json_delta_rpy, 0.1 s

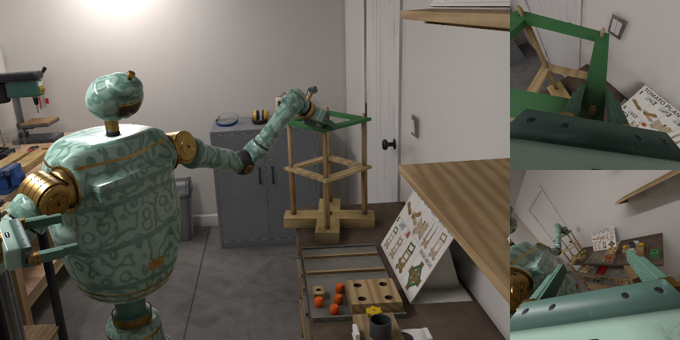R 285 -361 488, 36 93 -7, 90 -37 -23, 110. L 304 806 462, 28 77 -57, 94 -34 -1, 37. Base. Camera 1215 -941 911, -56 77 -30, 82 57 -7

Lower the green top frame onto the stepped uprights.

{"left": {"grip": 0.56}}
